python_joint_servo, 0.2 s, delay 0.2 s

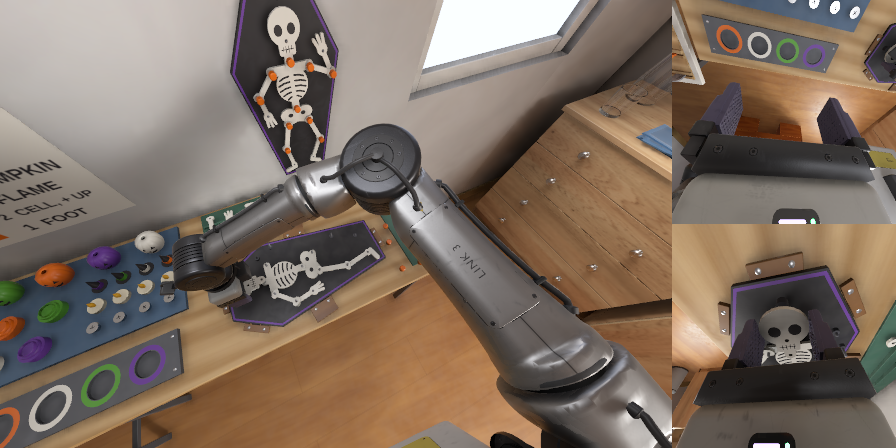R joints 97 -8 -112 88 99 -68 -2, 417 153 55, 0 0 -100, 100 10 0, 56. L joints 135 86 -106 112 105 -115 35, 357 488 319, 0 0 -100, 9 -100 0, 94. Torso joints 233. Camera 222 -21 585, 46 -16 -87, -32 -95 0
right.servo_j([1.698, -0.147, -1.948, 1.539, 1.723, -1.185, -0.036])
right.gripper.move(0.056)
left.servo_j([2.360, 1.493, -1.855, 1.959, 1.831, -2.007, 0.607])
left.gripper.move(0.094)
torso.move(0.233)

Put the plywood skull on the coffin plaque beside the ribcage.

right.servo_j([1.676, -0.150, -1.964, 1.534, 1.702, -1.172, -0.032])
right.gripper.move(0.046)
